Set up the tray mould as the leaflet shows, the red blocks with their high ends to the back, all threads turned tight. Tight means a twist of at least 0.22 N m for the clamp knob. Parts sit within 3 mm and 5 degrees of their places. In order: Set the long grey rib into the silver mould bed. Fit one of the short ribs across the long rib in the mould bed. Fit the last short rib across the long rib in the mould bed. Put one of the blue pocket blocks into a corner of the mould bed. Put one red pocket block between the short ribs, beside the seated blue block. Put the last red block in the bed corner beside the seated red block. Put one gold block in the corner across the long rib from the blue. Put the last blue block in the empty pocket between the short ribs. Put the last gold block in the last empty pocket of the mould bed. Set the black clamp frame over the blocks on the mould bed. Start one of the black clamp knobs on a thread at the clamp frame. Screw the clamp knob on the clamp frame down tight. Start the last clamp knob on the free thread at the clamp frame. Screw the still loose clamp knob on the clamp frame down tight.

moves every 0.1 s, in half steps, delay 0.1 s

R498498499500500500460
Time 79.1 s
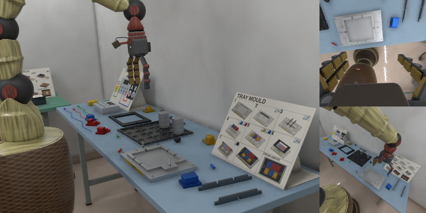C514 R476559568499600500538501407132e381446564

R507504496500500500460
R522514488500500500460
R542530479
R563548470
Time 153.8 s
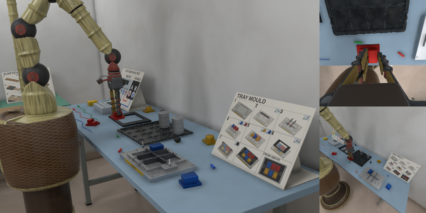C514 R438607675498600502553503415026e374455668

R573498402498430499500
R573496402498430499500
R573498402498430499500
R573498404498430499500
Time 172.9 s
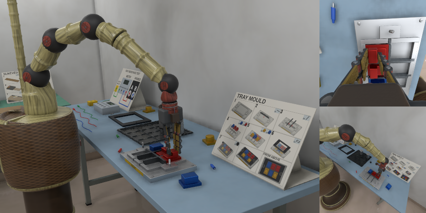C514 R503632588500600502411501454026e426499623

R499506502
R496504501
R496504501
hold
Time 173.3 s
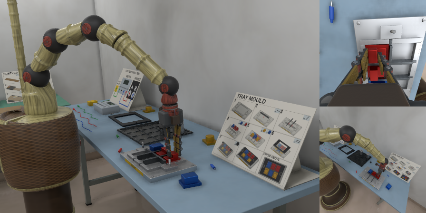C514 R504634588500600502411501454026e427501623

hold
R496494501
hold
hold
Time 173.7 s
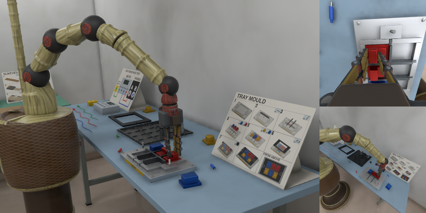C514 R503634588500600502411501454026e427501623

hold
hold
hold
R498496500500500500510
R498496500500500500509
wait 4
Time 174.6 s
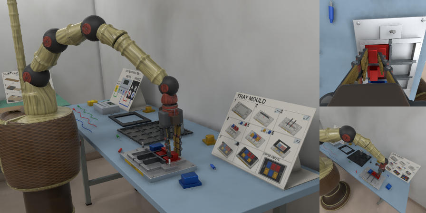C514 R503634588500600502411501454028e427501623

R497496503
hold
hold
hold
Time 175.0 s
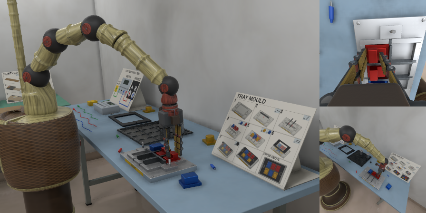C514 R503634588500600502411501454035e427501623

R498476500
R497454503500500500529
R496434509
R494430524
R491436558500498500500
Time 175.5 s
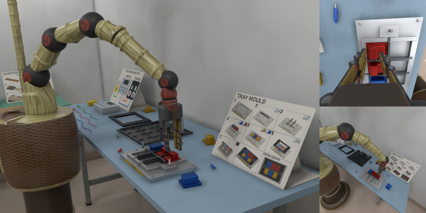C514 R503626588500600502411501454035e424496625

R485448592500494500500
R482464620500490500500
R481474632500486500500
R478486637500482502500
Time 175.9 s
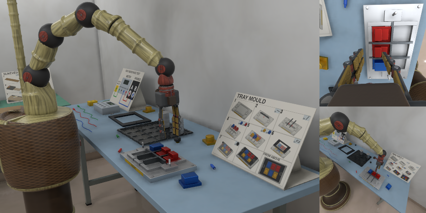C514 R501616605501600501413502451057e419485635

R479490635502476501500
R479496635502472501500
R480496637502470501500
R478496637502468501500
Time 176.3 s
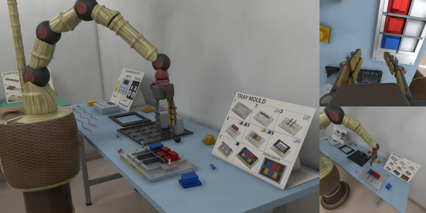C514 R497614633500600501422501438064e416478649

R478496637502466500500
R478496637502466500500
R480496637502466500500
R480496637502466501500
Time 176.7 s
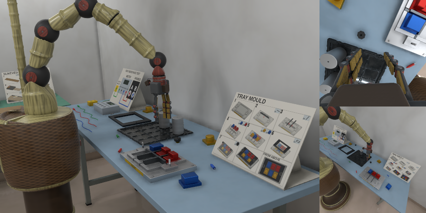C514 R493614661500600501439501421064e413475662

R480496637502466501500
R478496637502468500500
R478498637502468500500
R478498637502466500500
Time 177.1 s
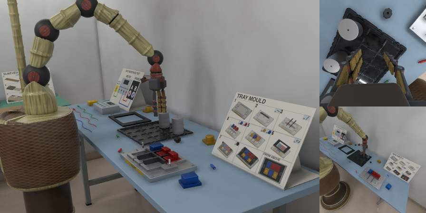C514 R489614689499600501459501409064e411474676

R480496637502466501500
R480496637502466501500
R482496636502466500500
R482496636502468500500
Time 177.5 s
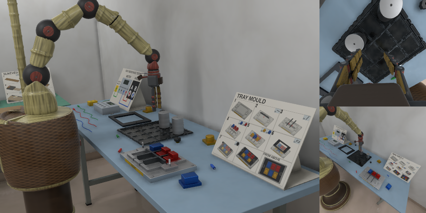C514 R484614718498600500482500402064e410475689

R479496635502468500500
R481496634502466500500
R481496634502466500500
R481496634502466501500
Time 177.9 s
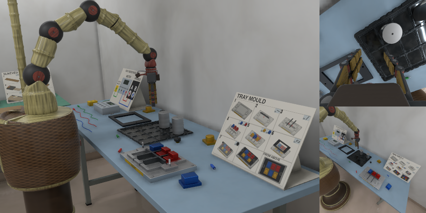C514 R480613746499600500506500400064e409479703

R481496634504468501500
R481496634504468499500
R481494632502468500500
R479496633502468500500
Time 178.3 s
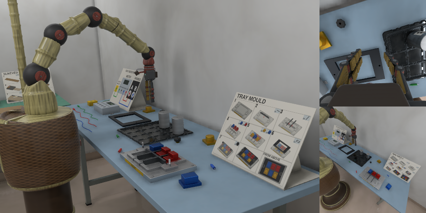C514 R476613774499600500529500404064e408486718

R479498633502472500500
R481502632504476499500
R480506630504480499500
R482514622502486500500
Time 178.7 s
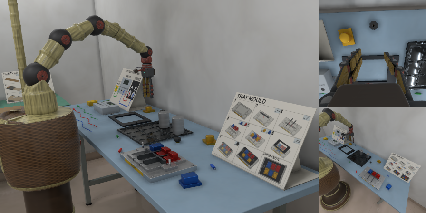C514 R472614803499600499548500412064e407498733

R483524607502492500500
R487536581504496499500
R489540556504498499500
R495534528
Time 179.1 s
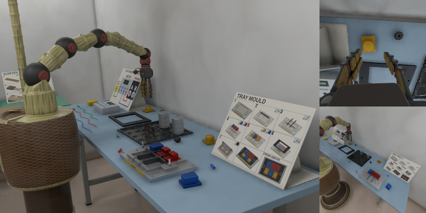C514 R469619826499600499555500416064e407516746

R498526509
R500512500
hold
hold
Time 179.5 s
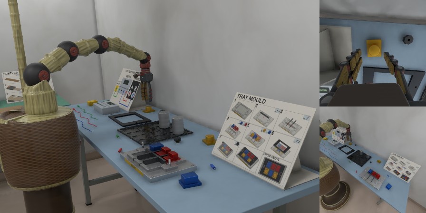C514 R468626830499600500555501417064e407523749

hold
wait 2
R498496492
R498496490
hold
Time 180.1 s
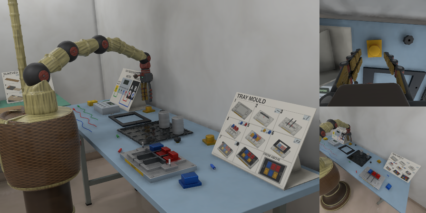C514 R468626830499600500555501416064e407523749

hold
hold
R501512496
R501530494500498500500
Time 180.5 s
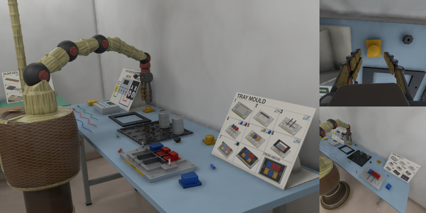C514 R468626829499600500555501416064e407522749

R500548492
R501548494
R499538496
R497524497
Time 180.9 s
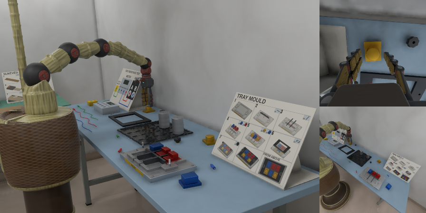C514 R469636829499600500556501417064e409528750

R497508497
hold
hold
R499496496500500500466
hold
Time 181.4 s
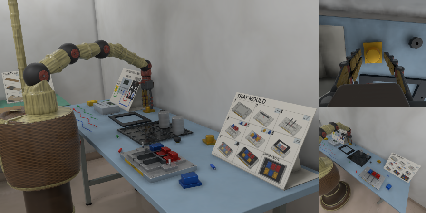C514 R469638829499600500556501417064e409530750

hold
R497496497
hold
hold
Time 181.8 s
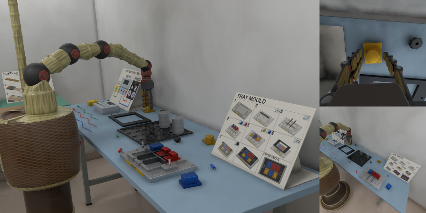C514 R469638829499600500556501417057e409530750

hold
hold
hold
hold
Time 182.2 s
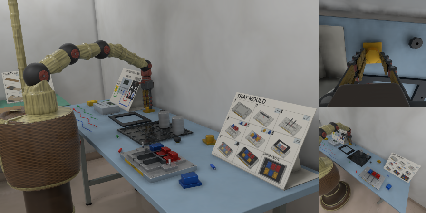C514 R469638829499600500556501417041e409530750

hold
hold
R497476497
R499452494
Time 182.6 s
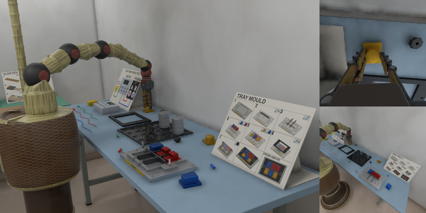C514 R469638829499600500556501417040e409530750

R499414488
R497392472
R499386445
R498398418
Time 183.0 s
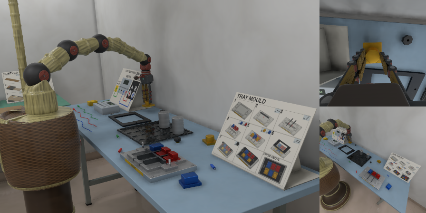C514 R469625827499600500556501417040e407519747

R500422391
R498444375498502500500
R500468364
R499482360498502500500
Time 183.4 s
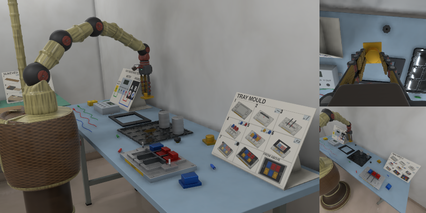C514 R469609807499600501555501417040e404495733

R499492360499502502500
R497494361
R496496359498504500500
R498496358
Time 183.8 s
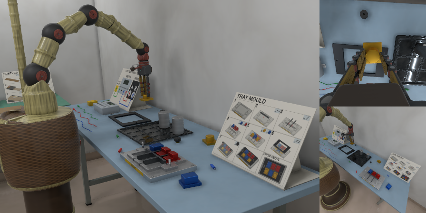C514 R469607779499600501554502416040e402481717

R498496358
R499496360498502500500
R499498360
R499498360496504501500
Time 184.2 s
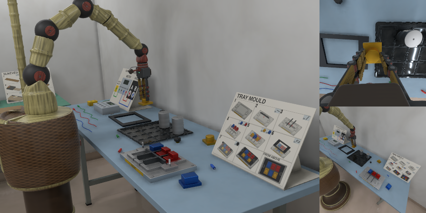C514 R469607750499600502553502415040e399472702

R496498359
R497496361498502500500
R499496360498502500500
R499496360
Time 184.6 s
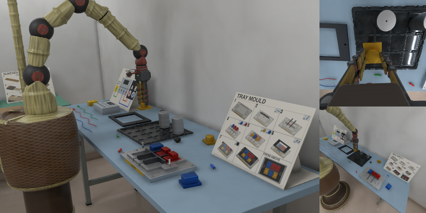C514 R468607722499600501551502414040e397467689

R498498358498504500500
R498498358
R499498360
R499496360498502500500
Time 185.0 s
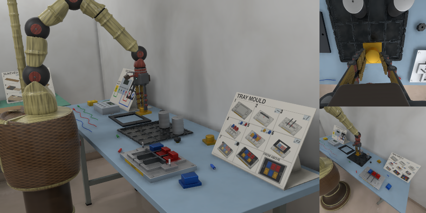C514 R468607693499600502549502413040e395464676

R497496361496504501500
R497498361
R497498361
R499496360498502500500
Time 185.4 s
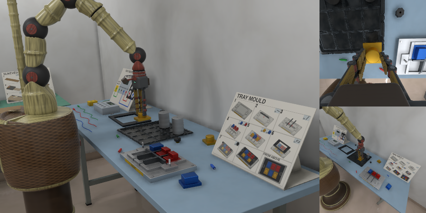C514 R468607665499600501548502412040e395463664

R499498360
R497500361498502499500
R497506363496502499500
R498512365
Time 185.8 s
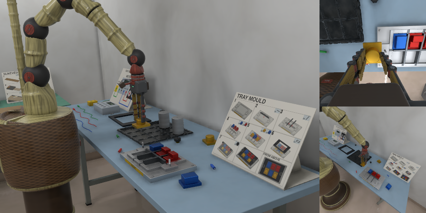C514 R468608636499600502547502412040e396464652

R497530377
R497542396
R497552429
R499556461
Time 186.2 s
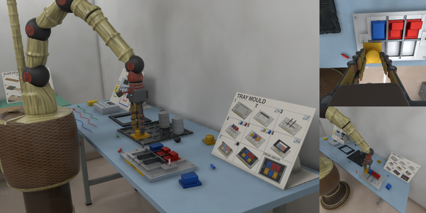C514 R468614611499600501546502411040e400470639

R497548486
R498532499
R500512502
hold
